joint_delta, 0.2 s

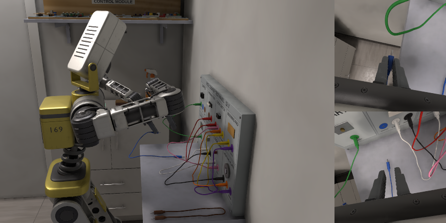R joints 102 -3 -92 93 -102 95 -72, 419 76 175, 41 -11 -90, -24 -97 1, 20. L joints 102 88 -121 138 51 -57 55, 374 297 64, 51 -6 -86, -13 -99 0, 11. Torso joints 421. Base. Camera 93 -1163 685, 22 92 -32, 97 -23 1

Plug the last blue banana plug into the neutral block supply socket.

R466465438493430468550500 L500500500500500501500489 B500500500
